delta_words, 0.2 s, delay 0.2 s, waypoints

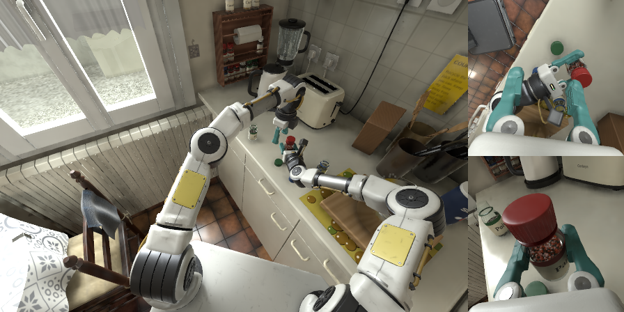R 235 613 583, -3 21 98, 100 0 3, 37. L 172 496 527, 0 100 0, 64 0 77, 54. Camera 694, 0 76 65, 100 0 0

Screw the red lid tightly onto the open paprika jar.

R right 20 away 90 ccw 1 close 9 L left 20 up 10 near 10 ccw 51
